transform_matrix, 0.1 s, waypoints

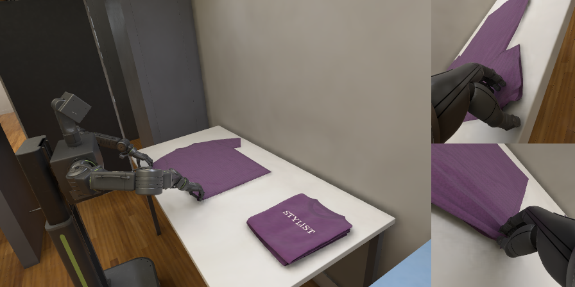R 519 -157 13, 5 0 -100, 99 10 5, 0, tips 15 44 100, 18 53 106, 4 49 104, -10 44 102, -23 46 92. L 332 340 15, 9 -4 -100, -87 48 -9, 56, tips 12 -5 105, 18 -73 105, 3 -73 106, -10 -74 102, -23 -74 92. Base. Camera 272 -1269 804, 30 86 -41, 92 -38 -12
right matrix: -0.102 0.994 0.046 0.519 0.995 0.103 -0.003 -0.157 -0.007 0.046 -0.999 0.013; gripper: 0.000; thumb: 0.015 0.044 0.100; index: 0.018 0.053 0.106; middle: 0.004 0.049 0.104; ring: -0.010 0.044 0.102; little: -0.023 0.046 0.092
left matrix: -0.485 -0.870 0.085 0.332 -0.874 0.484 -0.042 0.340 -0.004 -0.095 -0.995 0.015; gripper: 0.056; thumb: 0.012 -0.005 0.105; index: 0.018 -0.073 0.105; middle: 0.003 -0.073 0.106; ring: -0.010 -0.074 0.102; little: -0.023 -0.074 0.092
base: 0.000 0.000 0.000

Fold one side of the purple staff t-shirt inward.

right matrix: -0.102 0.994 0.039 0.519 0.995 0.102 -0.005 -0.157 -0.008 0.038 -0.999 0.010; thumb: 0.019 0.071 0.078; index: 0.016 0.025 0.093; middle: 0.004 0.038 0.099; ring: -0.010 0.045 0.102; little: -0.024 0.047 0.092
left matrix: -0.485 -0.870 0.090 0.335 -0.874 0.483 -0.046 0.339 -0.004 -0.101 -0.995 0.012; gripper: 0.051; thumb: 0.013 -0.009 0.105; index: 0.018 -0.072 0.105; middle: 0.003 -0.074 0.105; ring: -0.010 -0.070 0.102; little: -0.023 -0.071 0.092
